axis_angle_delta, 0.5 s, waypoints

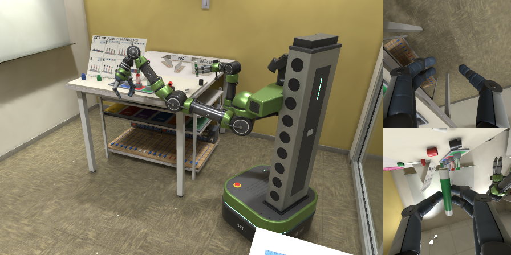R 568 142 908, 72 67 -17, -68 73 4, 12, tips 0 -15 145, 12 14 147, -12 14 146. L 592 640 836, 0 0 -100, 2 100 0, 44, tips 0 31 145, 12 -30 146, -12 -30 146. Base. Camera -882 1322 1437, 70 -55 -45, -61 -79 2

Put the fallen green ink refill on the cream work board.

right position: -1.1 8.0 -0.6; rotation: -0.92 0.07 0.39 34.6; gripper: 0.0; thumb: 0.0 0.8 -0.3; index: 0.0 -0.9 -0.3; middle: 0.0 -0.6 -0.2
left position: 0.0 0.0 0.0; gripper: 4.3; thumb: 0.0 0.0 0.0; index: 0.0 0.1 0.0; middle: 0.0 0.0 0.0
base: 0.0 0.0 0.0
